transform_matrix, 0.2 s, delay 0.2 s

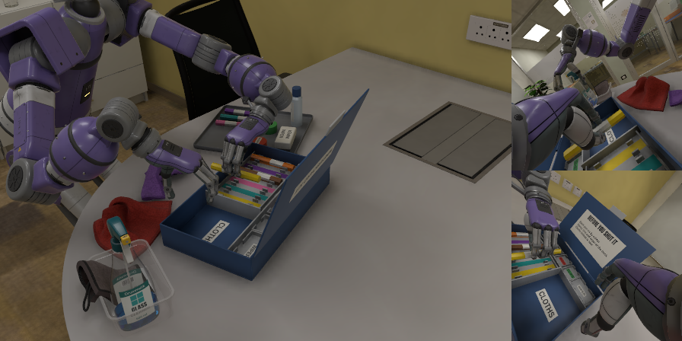R 523 -346 189, 7 2 -100, 96 26 8, 72, tips 15 3 124, 21 90 126, 4 91 125, -13 91 121. L 538 -149 123, -14 -34 -93, 27 89 -37, 12, tips 15 -33 124, 21 -60 126, 4 -59 125, -12 -57 122. Base. Camera 966 -1146 847, -28 78 -56, 95 32 -4
right matrix: -0.261 0.963 0.073 0.523 0.965 0.260 0.020 -0.346 0.000 0.075 -0.997 0.189; gripper: 0.072; thumb: 0.015 0.003 0.124; index: 0.021 0.090 0.126; middle: 0.004 0.091 0.125; ring: -0.013 0.091 0.121
left matrix: -0.953 0.268 -0.144 0.538 0.302 0.889 -0.344 -0.149 0.035 -0.371 -0.928 0.123; gripper: 0.012; thumb: 0.015 -0.033 0.124; index: 0.021 -0.060 0.126; middle: 0.004 -0.059 0.125; ring: -0.012 -0.057 0.122
base: 0.000 0.000 0.000

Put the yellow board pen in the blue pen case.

right matrix: -0.261 0.963 0.073 0.523 0.965 0.260 0.022 -0.346 0.002 0.076 -0.997 0.146; middle: 0.004 0.090 0.125
left matrix: -0.953 0.268 -0.143 0.540 0.302 0.890 -0.342 -0.149 0.036 -0.369 -0.929 0.080; gripper: 0.000; thumb: 0.014 -0.047 0.119; index: 0.021 -0.049 0.122; middle: 0.004 -0.056 0.124; ring: -0.013 -0.055 0.121
